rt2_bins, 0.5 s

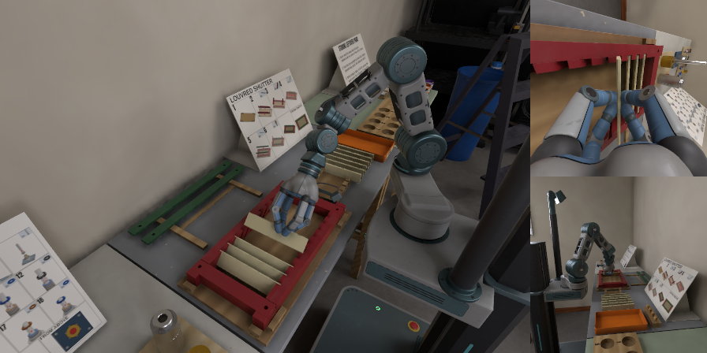R 362 238 81, 1 71 -71, 72 49 50, 7, tips 0 -12 156, 13 0 156, 0 13 157, -12 0 156. Base. Camera 84 774 696, 43 -68 -59, -84 -54 1

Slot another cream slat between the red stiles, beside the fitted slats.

0 129 129 127 130 127 126 255 128 127 129 128 128 128 128 128 128 128 128 128 128 128 128
